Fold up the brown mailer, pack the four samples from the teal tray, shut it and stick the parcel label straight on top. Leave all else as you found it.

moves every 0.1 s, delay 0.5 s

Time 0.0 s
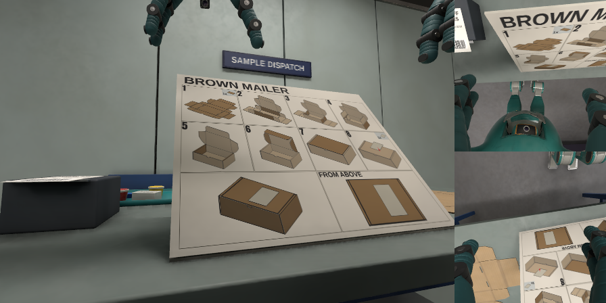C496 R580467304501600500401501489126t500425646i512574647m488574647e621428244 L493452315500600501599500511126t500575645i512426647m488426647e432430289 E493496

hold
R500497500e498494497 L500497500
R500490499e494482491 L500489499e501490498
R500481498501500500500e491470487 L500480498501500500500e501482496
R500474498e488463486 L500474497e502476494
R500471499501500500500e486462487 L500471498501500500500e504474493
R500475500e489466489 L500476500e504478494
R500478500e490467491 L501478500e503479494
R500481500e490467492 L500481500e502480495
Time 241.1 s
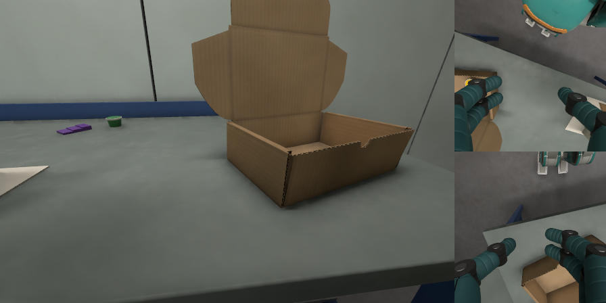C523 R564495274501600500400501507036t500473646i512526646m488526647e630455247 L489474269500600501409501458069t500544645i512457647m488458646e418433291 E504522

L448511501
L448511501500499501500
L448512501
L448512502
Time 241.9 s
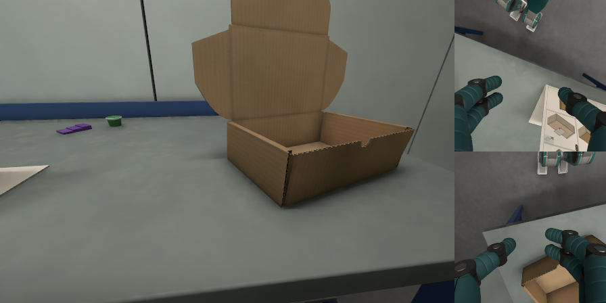C523 R564494274501600500400501507036t500473646i512526646m488526647e630455247 L444480265501600500410501457069t500544645i512457647m488458646e370442252 E504522

hold
hold
hold
L500500499500500500500
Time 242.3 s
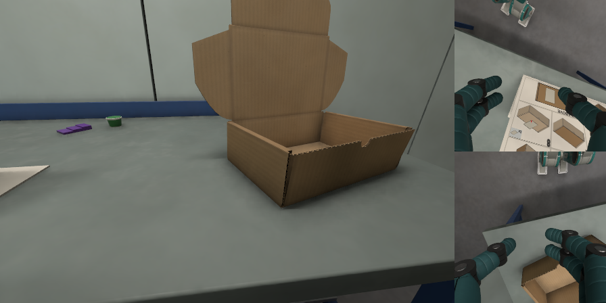C523 R564494274501600500400501507036t500473646i512526646m488526647e630455248 L420486266501600500410500456069t500544645i512457647m488458646e366437216 E504522

B499502500
B499504499
B498507499
B498510498
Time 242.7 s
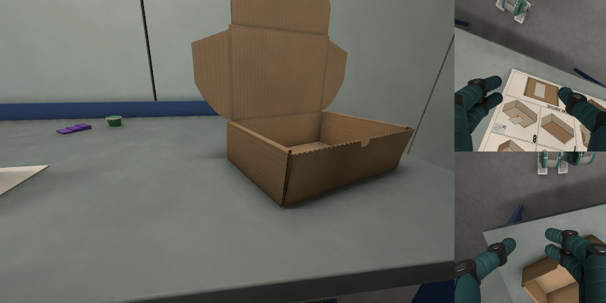C523 R564494274501600500400501507036t500473646i512526646m488526647e630455247 L418486266500600500410500457069t500544645i512457647m488458646e367436213 E504522

B497513498
B496515498
B495518498
B495520497
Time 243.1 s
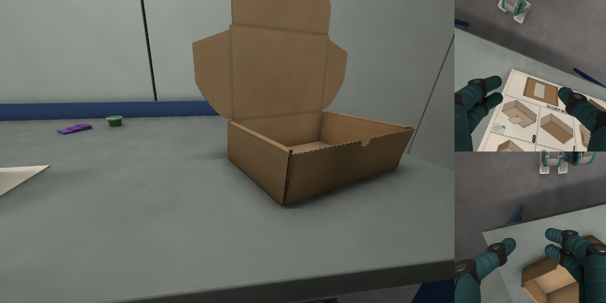C523 R564494274501600500400501507036t500473646i512526646m488526647e629455247 L418486266500600500410500457069t500544645i512457647m488458646e366436213 E504522

B494522496
B494525496
B493527496
B493529496
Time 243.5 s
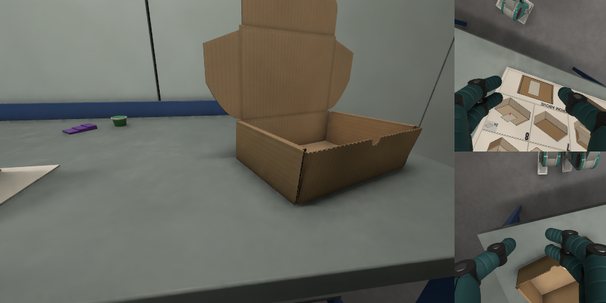C523 R564494274501600500400501507036t500473646i512526646m488526647e629455247 L418486266500600500410500457069t500544645i512457647m488458646e365436213 E504522

B492530495
B492532495
B491533495
B491535495
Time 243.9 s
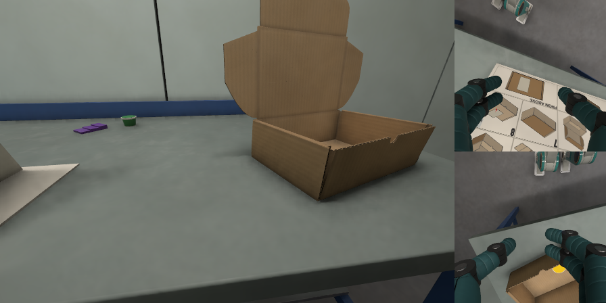C523 R564494274501600500400501507036t500473646i512526646m488526647e628455247 L418486266500600500410500457069t500544645i512457647m488458646e365436213 E504522

B491536494
B490538494
B490538494
B490539494
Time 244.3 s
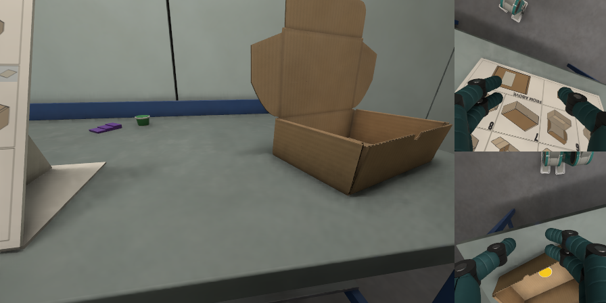C523 R564494274501600500400501507036t500473646i512526646m488526647e630455248 L418486266500600500410500457069t500544645i512457647m488458646e366436213 E504522

B490540494
B490540494
B490540494
B490540493
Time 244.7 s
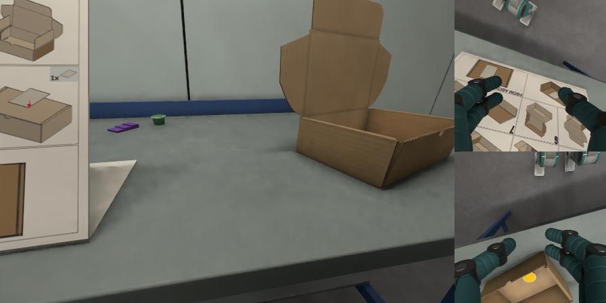C523 R564494274501600500400501507036t500473646i512526646m488526647e630455248 L418486266500600500410500457069t500544645i512457647m488458646e367436213 E504522

B490540493
B490540494
B490539495
B490538494
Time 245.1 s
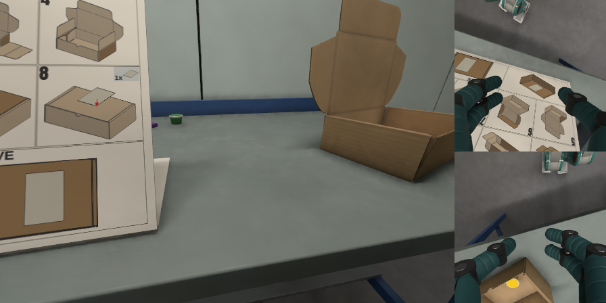C523 R564494274501600500400501507036t500473646i512526646m488526647e628455247 L418486266500600500410500457069t500544645i512457647m488458646e364436213 E504522

B490537494
B491535494
B491534495
B492533495
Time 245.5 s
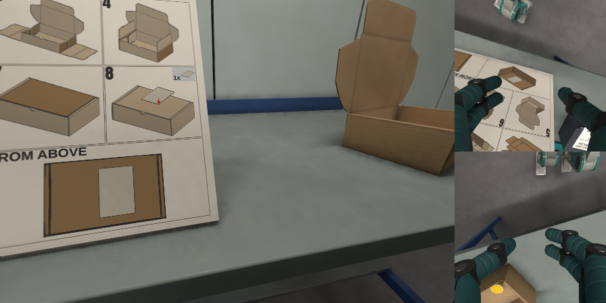C523 R564494274501600500400501507036t500473646i512526646m488526647e628455247 L418486266500600500410500457069t500544645i512457647m488458646e365436213 E504522

B492532495
B492530495
B493528496
B494525496
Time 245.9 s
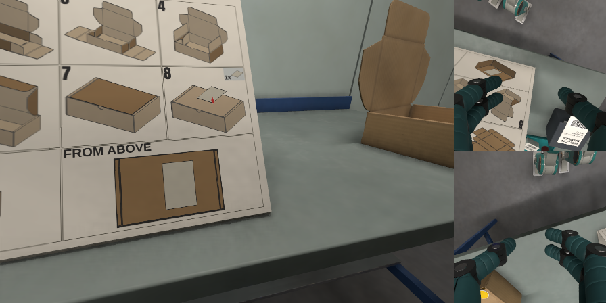C523 R564494274501600500400501507036t500473646i512526646m488526647e628455247 L418486266500600500410500457069t500544645i512457647m488458646e365436213 E504522

B494523497
L501500501 B494521497
B495519497
B496516497
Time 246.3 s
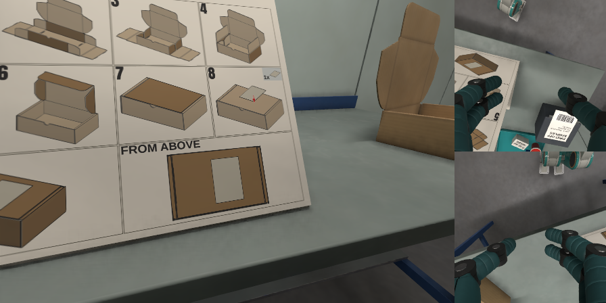C523 R564494274501600500400501507036t500473646i512526646m488526647e629455247 L418486266500600500410500457069t500544645i512457647m488458646e365436213 E504522

B496514498
B497511498
B498508499
B499505499
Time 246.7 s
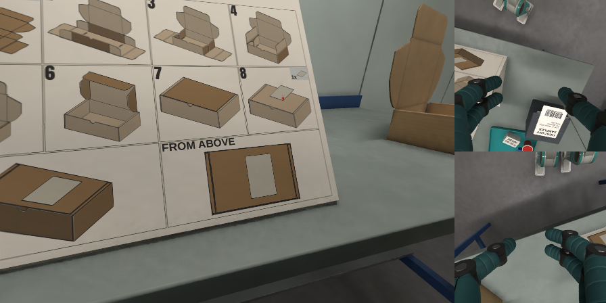C523 R564494274501600500400501507036t500473646i512526646m488526647e629455247 L418486266500600500410500457069t500544645i512457647m488458646e366436213 E504522

B499503500
hold
hold
hold
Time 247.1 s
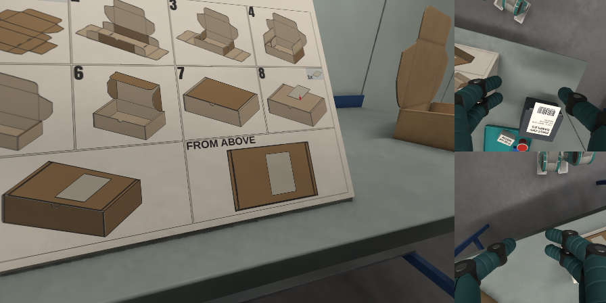C523 R564494274501600500400501507036t500473646i512526646m488526647e630455248 L418486266500600500410500457069t500544645i512457647m488458646e366436213 E504522

hold
hold
L491505520500508500500
L482510541500517500500
